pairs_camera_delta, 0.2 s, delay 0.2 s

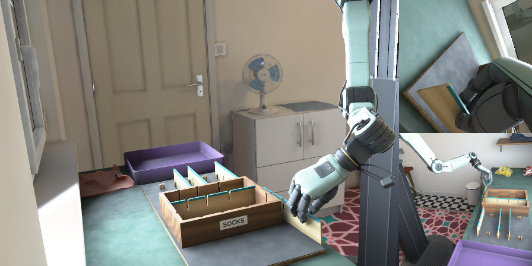R 270 208 977, -15 77 62, -93 10 -35, 0, tips 20 46 148, 31 64 150, 8 65 149, -14 49 75. Base. Camera 525, -7 -97 -23

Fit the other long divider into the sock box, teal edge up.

position x=-1 y=-19 z=-4 rotation rx=+0.2 ry=+0.0 rz=+0.0 thumb thumb_x=+1 thumb_y=+11 thumb_z=-4 index index_x=-2 index_y=-5 index_z=-2 middle middle_x=-1 middle_y=-6 middle_z=-3 ring ring_x=+0 ring_y=+1 ring_z=-4 | base forward=+0 left=+0 turn_left=+0.0
